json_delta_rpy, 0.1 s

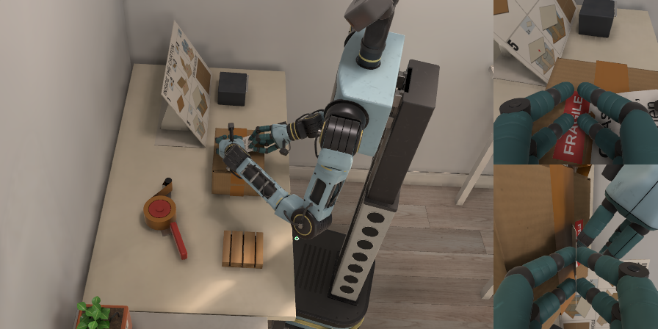R 349 2 169, 85 23 -47, 45 12 89, 0, tips 19 -5 130, 19 6 130, -19 6 130, -19 -6 130. L 434 18 157, 35 -74 -57, -90 -43 0, 2, tips 18 9 131, 19 -9 131, -19 -9 131, -19 10 131. Base. Camera 79 1282 1609, 14 -63 -77, -96 -28 6

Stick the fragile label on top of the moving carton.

{"right": {"thumb": {"thumb_x": 0.0, "thumb_y": -3.1, "thumb_z": 0.5}, "index": {"index_x": 0.0, "index_y": 4.6, "index_z": 1.1}, "middle": {"middle_x": 0.0, "middle_y": 5.0, "middle_z": 1.5}, "ring": {"ring_x": 0.0, "ring_y": -4.1, "ring_z": 1.1}}}
